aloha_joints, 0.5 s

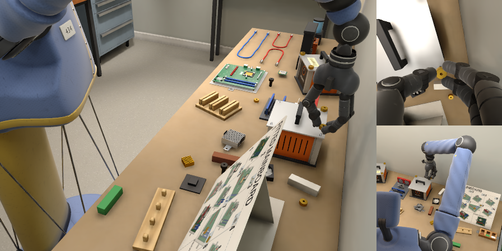R joints 126 23 -146 91 -49 32 -161, 870 -252 155, 0 0 -100, 70 -71 0, 8, tips 0 -16 176, 15 14 177, -15 15 178. Torso joints 648. Base. Camera 463 -979 662, 4 82 -57, 100 -4 1
[2.200, 0.398, -2.549, 1.586, -0.858, 0.556, -2.818, 0.05, 0.000, -0.016, 0.176, 0.015, 0.014, 0.177, -0.015, 0.015, 0.178, 0.648, 0.000, 0.000, 0.000]

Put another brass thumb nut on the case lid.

[2.186, 0.410, -2.525, 1.579, -0.888, 0.548, -2.845, 0.00, 0.000, -0.008, 0.173, 0.015, 0.008, 0.175, -0.015, 0.009, 0.176, 0.649, 0.000, 0.000, 0.000]
